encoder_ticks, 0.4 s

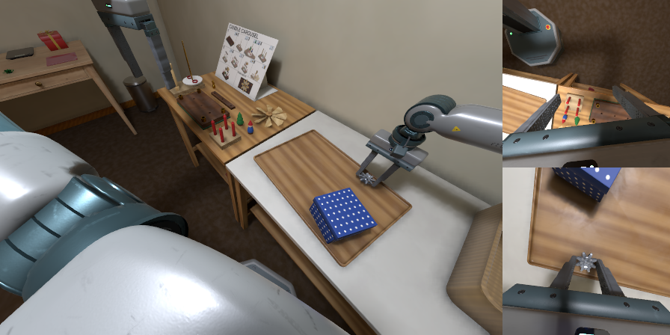R joints 96 31 -104 98 -86 79 -92, 620 -144 35, 0 0 -100, 37 93 0, 49. L joints 7 114 10 109 119 -97 22, 402 533 306, 0 0 -100, 0 100 0, 128. Torso joints 567. Base. Camera 119 40 525, 53 31 -79, 51 -86 0
3144,2402,870,3166,1066,2946,998,49,2132,3349,2160,3290,3401,939,2294,128,567,0,0,2048

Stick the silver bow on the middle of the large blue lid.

3221,2419,899,3320,1122,2985,1128,40,2132,3349,2160,3290,3401,939,2294,128,568,0,0,2048
